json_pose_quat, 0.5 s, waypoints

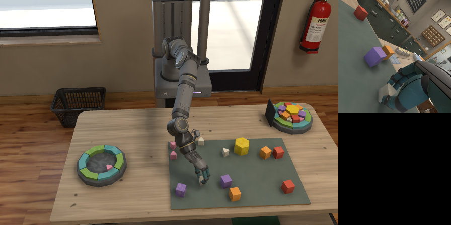R 720 73 37, 18 11 -98, 84 51 21, 18, tips 13 23 104, 20 53 106, 6 54 106. Base. Camera 1418 -65 974, -75 2 -66, 4 100 -1
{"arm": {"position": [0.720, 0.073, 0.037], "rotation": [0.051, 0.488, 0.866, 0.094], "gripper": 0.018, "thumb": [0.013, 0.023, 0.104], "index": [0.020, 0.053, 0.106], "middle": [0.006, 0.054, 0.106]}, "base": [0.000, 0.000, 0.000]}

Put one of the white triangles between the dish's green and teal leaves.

{"arm": {"position": [0.718, 0.059, 0.059], "rotation": [0.052, 0.498, 0.861, 0.093], "gripper": 0.003, "thumb": [0.014, 0.035, 0.101], "index": [0.019, 0.047, 0.104], "middle": [0.005, 0.047, 0.103]}}
